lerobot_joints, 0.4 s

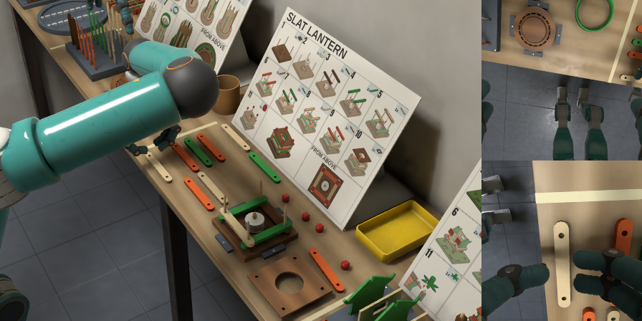R joints 129 54 -99 111 100 -70 87, 458 -75 38, 0 -1 -100, 99 -11 0, 19, tips 0 -19 130, 12 17 131, -12 17 131. L joints 136 61 -75 91 -67 104 -27, 509 130 263, 0 0 -100, 0 -100 0, 126, tips 0 75 145, 12 -74 147, -12 -74 147. Torso joints 360. Base. Camera -110 -1078 953, 49 60 -64, 77 -63 0
{"right_j1.pos": 129.4, "right_j2.pos": 54.3, "right_j3.pos": -99.2, "right_j4.pos": 111.3, "right_j5.pos": 100.4, "right_j6.pos": -70.3, "right_j7.pos": 87.1, "right_grip.pos": 15, "right_thumb_x.pos": 0.0, "right_thumb_y.pos": -19.1, "right_thumb_z.pos": 129.6, "right_index_x.pos": 11.5, "right_index_y.pos": 17.5, "right_index_z.pos": 130.8, "right_middle_x.pos": -11.5, "right_middle_y.pos": 17.3, "right_middle_z.pos": 130.6, "left_j1.pos": 135.8, "left_j2.pos": 61.1, "left_j3.pos": -74.7, "left_j4.pos": 90.6, "left_j5.pos": -67.3, "left_j6.pos": 103.9, "left_j7.pos": -27.0, "left_grip.pos": 100, "left_thumb_x.pos": 0.0, "left_thumb_y.pos": 75.1, "left_thumb_z.pos": 145.4, "left_index_x.pos": 11.5, "left_index_y.pos": -74.1, "left_index_z.pos": 146.5, "left_middle_x.pos": -11.5, "left_middle_y.pos": -74.1, "left_middle_z.pos": 146.5, "t1.pos": 360.4, "forward.pos": 0.0, "left.pos": 0.0, "turn_left.pos": 0.0}

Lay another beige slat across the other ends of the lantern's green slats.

{"right_j1.pos": 129.1, "right_j2.pos": 53.4, "right_j3.pos": -99.0, "right_j4.pos": 110.9, "right_j5.pos": 100.0, "right_j6.pos": -69.9, "right_j7.pos": 87.8, "right_grip.pos": 16, "right_thumb_x.pos": 0.0, "right_thumb_y.pos": -19.1, "right_thumb_z.pos": 129.6, "right_index_x.pos": 11.5, "right_index_y.pos": 17.9, "right_index_z.pos": 130.7, "right_middle_x.pos": -11.5, "right_middle_y.pos": 17.8, "right_middle_z.pos": 130.5, "left_j1.pos": 135.7, "left_j2.pos": 61.2, "left_j3.pos": -74.7, "left_j4.pos": 90.7, "left_j5.pos": -67.3, "left_j6.pos": 103.8, "left_j7.pos": -27.0, "left_grip.pos": 100, "left_thumb_x.pos": 0.0, "left_thumb_y.pos": 75.1, "left_thumb_z.pos": 145.4, "left_index_x.pos": 11.5, "left_index_y.pos": -74.1, "left_index_z.pos": 146.5, "left_middle_x.pos": -11.5, "left_middle_y.pos": -74.1, "left_middle_z.pos": 146.5, "t1.pos": 360.3, "forward.pos": 0.0, "left.pos": 0.0, "turn_left.pos": 0.0}
